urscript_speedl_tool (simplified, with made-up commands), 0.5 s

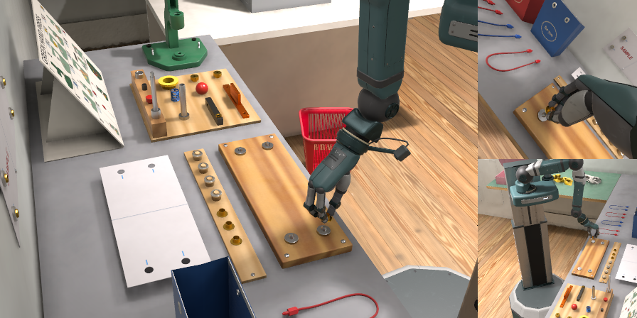R 169 759 862, 0 100 -1, -85 -1 -53, 7, tips 15 34 125, 24 57 126, 6 54 124. Base. Camera 811, 0 59 81, 100 0 0

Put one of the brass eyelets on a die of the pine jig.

speedl(in_tool([-0.001, -0.001, 0.044, 0.00, 0.00, 0.00]), a=5)
rq_move(255)
set_thumb([0.000, 0.000, 0.000])
set_index([0.000, 0.000, 0.000])
set_middle([0.000, 0.000, 0.000])
set_base([0.000, 0.000, 0.000])
